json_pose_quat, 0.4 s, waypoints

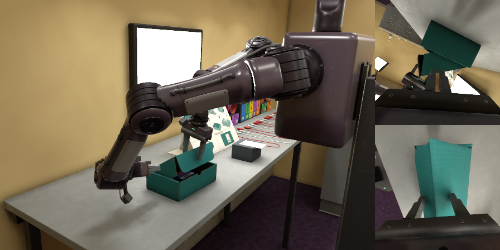R 490 -21 1064, 18 0 -98, 98 1 18, 59. L 525 148 1044, -5 -97 -24, 94 4 -34, 8. Base. Camera -176 902 1474, 58 -77 -25, -79 -61 3
{"right": {"position": [0.490, -0.021, 1.064], "rotation": [0.064, 0.702, 0.707, 0.061], "gripper": 0.059}, "left": {"position": [0.525, 0.148, 1.044], "rotation": [0.340, 0.466, 0.636, -0.513], "gripper": 0.008}, "base": [0.000, 0.000, 0.000]}

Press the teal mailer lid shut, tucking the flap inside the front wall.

{"right": {"position": [0.490, -0.022, 1.063], "rotation": [0.063, 0.701, 0.708, 0.060], "gripper": 0.058}, "left": {"position": [0.615, 0.143, 1.034], "rotation": [0.287, 0.588, 0.666, -0.358], "gripper": 0.067}}
